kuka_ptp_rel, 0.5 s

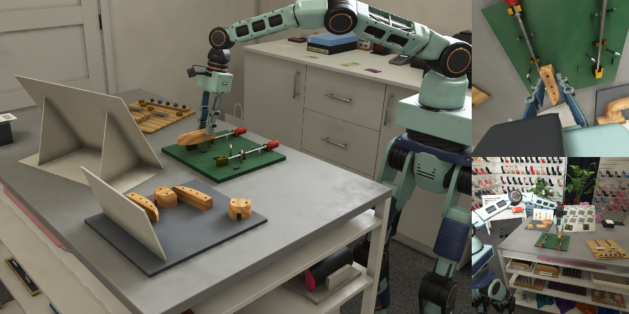R joints 35 65 -33 51 42 63 118, 536 -509 89, 21 -5 -98, 6 100 -3, 30. Torso joints 429. Base. Camera 1490 632 638, -63 -66 -40, -73 69 1

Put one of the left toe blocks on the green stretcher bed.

PTP_REL {A1 0.50, A2 0.42, A3 0.04, A4 -0.89, A5 -0.02, A6 0.39, A7 0.02}
GRIP(21.0)
